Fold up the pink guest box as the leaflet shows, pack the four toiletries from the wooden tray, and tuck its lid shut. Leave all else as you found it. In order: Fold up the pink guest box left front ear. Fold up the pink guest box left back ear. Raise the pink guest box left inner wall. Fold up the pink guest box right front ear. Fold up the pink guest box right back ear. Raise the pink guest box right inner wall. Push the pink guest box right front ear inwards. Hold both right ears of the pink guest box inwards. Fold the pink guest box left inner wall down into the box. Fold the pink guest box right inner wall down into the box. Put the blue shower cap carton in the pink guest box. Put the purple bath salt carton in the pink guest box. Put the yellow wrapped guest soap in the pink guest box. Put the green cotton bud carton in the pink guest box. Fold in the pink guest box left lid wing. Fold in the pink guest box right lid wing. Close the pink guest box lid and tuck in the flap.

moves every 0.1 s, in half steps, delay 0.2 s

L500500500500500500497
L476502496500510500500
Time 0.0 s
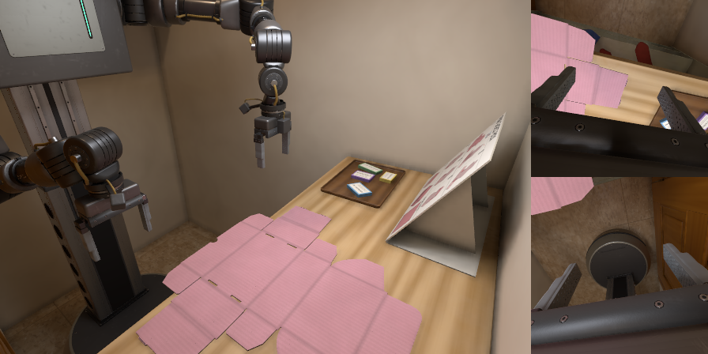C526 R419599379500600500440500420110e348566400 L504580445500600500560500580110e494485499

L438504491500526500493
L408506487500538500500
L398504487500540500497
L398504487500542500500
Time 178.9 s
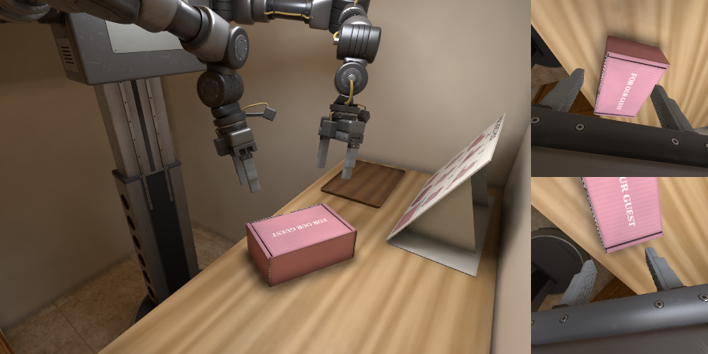C526 R490574394523596483536476410066e451478359 L540575414485597482542490410090e559487483

hold
hold
hold
R498498500 L498500496
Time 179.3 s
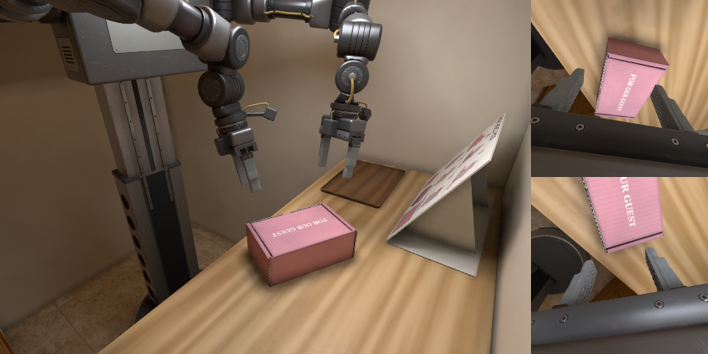C526 R490574395522596483536475410066e452478359 L540575414485597482542490410090e559487483

hold
L498500498
hold
hold
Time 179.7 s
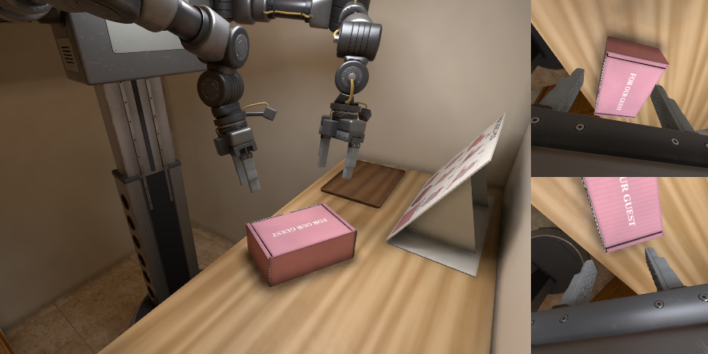C526 R490574395522596483536475410066e452478359 L540576414485597482542490410090e559487482

hold
hold
hold
hold
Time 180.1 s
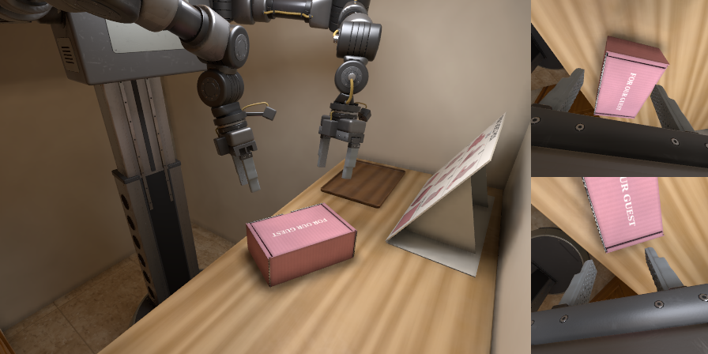C526 R490574395522596483536476410066e452478359 L540576413485597482542490410090e559487482

hold
hold
hold
hold
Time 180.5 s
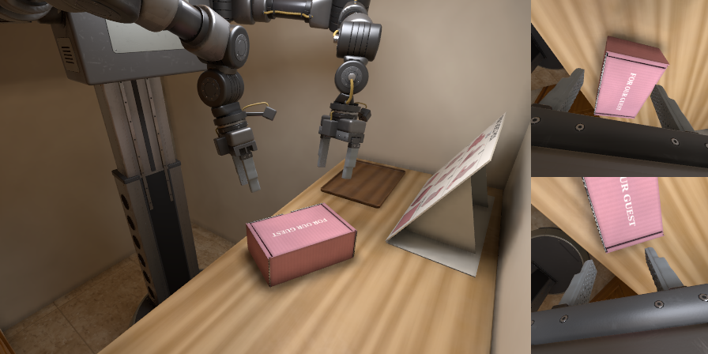C526 R490574395522596483536475410066e452478359 L540576414485597482542490410090e559487482

done
